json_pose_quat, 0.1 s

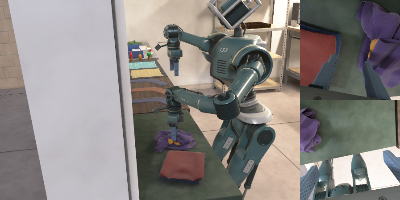R 326 -132 1123, 0 0 -100, 0 -100 0, 110. L 397 189 898, 0 0 -100, -36 -93 0, 44. Base. Camera 654 1480 1555, -11 -93 -34, -99 13 -5
{"right": {"position": [0.326, -0.132, 1.123], "rotation": [0.000, -1.000, 0.000, 0.000], "gripper": 0.110}, "left": {"position": [0.397, 0.189, 0.898], "rotation": [0.001, 0.983, -0.183, 0.000], "gripper": 0.044}, "base": [0.000, 0.000, 0.000]}

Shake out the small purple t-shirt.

{"right": {"position": [0.326, -0.133, 1.123]}, "left": {"position": [0.397, 0.186, 0.890], "rotation": [0.000, 0.983, -0.183, 0.002], "gripper": 0.030}}
